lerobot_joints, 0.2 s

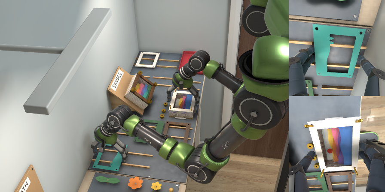R joints 19 -20 135 13 -76 162, 375 -296 50, 0 0 -100, -100 -1 0, 113, tips 0 -65 145, 12 64 147, -12 64 147. L joints -20 19 86 -14 -67 -158, 618 47 16, 0 -1 -100, 100 1 0, 107, tips 0 62 146, 12 -62 147, -12 -62 147. Torso joints 593. Base. Camera 158 946 1128, 24 -74 -63, -97 -24 -8
{"right_j1.pos": 18.7, "right_j2.pos": -19.9, "right_j3.pos": 134.5, "right_j4.pos": 12.8, "right_j5.pos": -76.5, "right_j6.pos": 161.8, "right_grip.pos": 89, "right_thumb_x.pos": 0.0, "right_thumb_y.pos": -65.4, "right_thumb_z.pos": 145.4, "right_index_x.pos": 11.5, "right_index_y.pos": 64.4, "right_index_z.pos": 146.9, "right_middle_x.pos": -11.5, "right_middle_y.pos": 64.4, "right_middle_z.pos": 146.9, "left_j1.pos": -20.4, "left_j2.pos": 18.8, "left_j3.pos": 86.1, "left_j4.pos": -14.1, "left_j5.pos": -67.1, "left_j6.pos": -158.1, "left_grip.pos": 85, "left_thumb_x.pos": 0.0, "left_thumb_y.pos": 62.0, "left_thumb_z.pos": 145.7, "left_index_x.pos": 11.5, "left_index_y.pos": -62.5, "left_index_z.pos": 146.5, "left_middle_x.pos": -11.5, "left_middle_y.pos": -62.3, "left_middle_z.pos": 146.6, "t1.pos": 593.3, "forward.pos": 0.0, "left.pos": 0.0, "turn_left.pos": 0.0}

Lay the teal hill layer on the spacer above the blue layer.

{"right_j1.pos": 18.5, "right_j2.pos": -19.5, "right_j3.pos": 135.1, "right_j4.pos": 12.6, "right_j5.pos": -77.3, "right_j6.pos": 162.2, "right_grip.pos": 89, "right_thumb_x.pos": 0.0, "right_thumb_y.pos": -64.7, "right_thumb_z.pos": 145.4, "right_index_x.pos": 11.5, "right_index_y.pos": 64.6, "right_index_z.pos": 146.9, "right_middle_x.pos": -11.5, "right_middle_y.pos": 64.6, "right_middle_z.pos": 146.9, "left_j1.pos": -20.4, "left_j2.pos": 18.7, "left_j3.pos": 86.1, "left_j4.pos": -14.2, "left_j5.pos": -66.9, "left_j6.pos": -158.0, "left_grip.pos": 71, "left_thumb_x.pos": 0.0, "left_thumb_y.pos": 56.2, "left_thumb_z.pos": 146.6, "left_index_x.pos": 11.5, "left_index_y.pos": -57.3, "left_index_z.pos": 147.5, "left_middle_x.pos": -11.5, "left_middle_y.pos": -56.8, "left_middle_z.pos": 147.5, "t1.pos": 593.2, "forward.pos": 0.0, "left.pos": 0.1, "turn_left.pos": 0.0}
